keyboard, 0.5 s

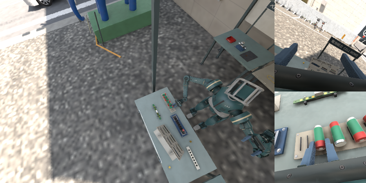R 346 1719 561, -76 57 -30, -37 -1 93, 25. L 751 1097 -1, -89 7 -44, -44 -28 85, 110. Base. Camera 1743, -11 89 44, 99 12 0

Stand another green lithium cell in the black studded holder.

R> d14 r51 s9 k4 e7 l9 x9
